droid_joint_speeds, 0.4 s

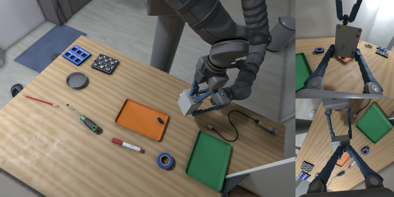R joints 124 11 -131 99 143 -66 160, 495 -31 987, -1 2 -100, 98 22 -1, 14. L joints 22 36 -48 96 -56 45 -109, 477 -8 883, 17 -98 -1, -98 -17 0, 69. Camera 791 -312 1517, -49 16 -86, 16 98 10

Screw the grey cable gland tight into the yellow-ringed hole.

[0.00, 0.01, 0.00, 0.00, 0.00, 0.01, 0.01, 0.80, 0.00, 0.00, 0.00, 0.00, 0.00, 0.00, 0.00, 0.53]
